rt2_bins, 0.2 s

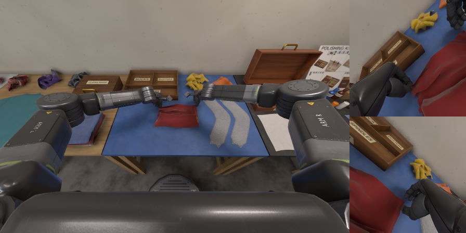R 589 -142 38, 0 0 -100, 100 7 0, 20, tips 15 29 124, 21 64 126, 3 65 125, -12 65 122, -28 67 110. L 570 98 32, -1 0 -100, -99 15 1, 0, tips 14 -41 125, 20 -51 126, 3 -48 126, -13 -47 121, -28 -49 109. Base. Head 0 54. Camera 69 0 624, 58 0 -82, 0 -100 0

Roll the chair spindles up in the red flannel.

0 129 129 124 128 127 122 202 128 128 128 128 128 128 128 128 128 128 128 128 128 128 128 128 128 131 128 128 112 255 128 128 128 128 128 128 128 128 128 128 128 128 128 128 128 128 128 128 128 128
